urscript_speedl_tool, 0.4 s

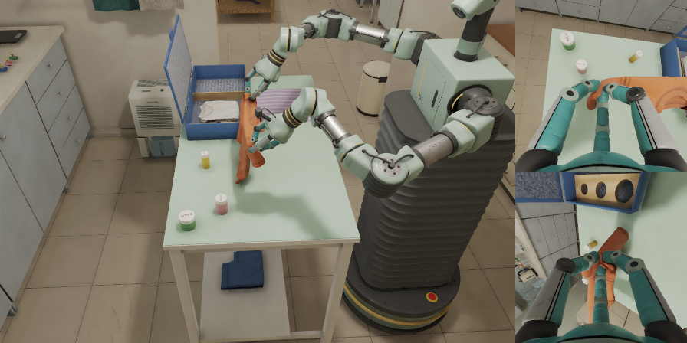R -27 779 1307, -54 84 -8, 79 47 -40, 4, tips 0 -11 148, 9 5 148, -8 4 149. L -14 780 998, -68 73 9, -41 -48 77, 1, tips 0 9 147, 9 -4 149, -6 0 148. Base. Camera 1855, 0 66 75, 100 1 0

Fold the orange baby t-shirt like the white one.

speedl(in_tool([0.044, 0.090, 0.011, -0.10, 0.04, 0.00]), a=5) # right
rq_move(246) # right
set_thumb([0.000, 0.000, 0.000]) # right
set_index([0.000, 0.000, 0.000]) # right
set_middle([0.000, 0.000, 0.000]) # right
speedl(in_tool([-0.081, -0.061, -0.007, 0.09, -0.07, -0.01]), a=5) # left
rq_move(242) # left
set_thumb([0.000, 0.000, 0.000]) # left
set_index([0.000, 0.000, 0.000]) # left
set_middle([0.000, 0.000, 0.000]) # left
set_base([0.000, 0.000, 0.000])
